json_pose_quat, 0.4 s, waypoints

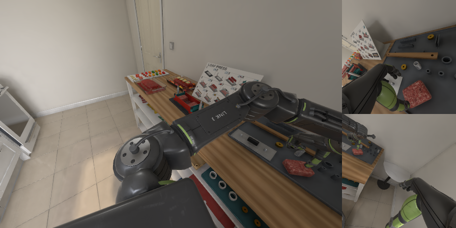R 281 -288 364, 0 0 -100, 100 0 0, 96, tips 15 -12 123, 21 106 124, 4 106 125, -13 107 122, -28 104 102. L 631 164 85, -1 -1 -100, -45 -89 1, 70, tips 15 -4 125, 24 -89 126, 6 -89 126, -10 -40 66, -21 -39 60. Base. Head 71 37. Camera 51 80 498, 26 75 -60, 94 -33 0
{"right": {"position": [0.281, -0.288, 0.364], "rotation": [0.001, -0.707, -0.707, 0.001], "gripper": 0.096, "thumb": [0.015, -0.012, 0.123], "index": [0.021, 0.106, 0.124], "middle": [0.004, 0.106, 0.125], "ring": [-0.013, 0.107, 0.122], "little": [-0.028, 0.104, 0.102]}, "left": {"position": [0.631, 0.164, 0.085], "rotation": [0.006, 0.973, -0.232, -0.002], "gripper": 0.070, "thumb": [0.015, -0.004, 0.125], "index": [0.024, -0.089, 0.126], "middle": [0.006, -0.089, 0.126], "ring": [-0.010, -0.040, 0.066], "little": [-0.021, -0.039, 0.060]}, "base": [0.000, 0.000, 0.000], "head": [1.237, 0.649]}

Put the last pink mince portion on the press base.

{"right": {"position": [0.281, -0.287, 0.365]}, "left": {"position": [0.640, 0.140, 0.076], "rotation": [-0.003, 0.969, -0.247, 0.001]}}
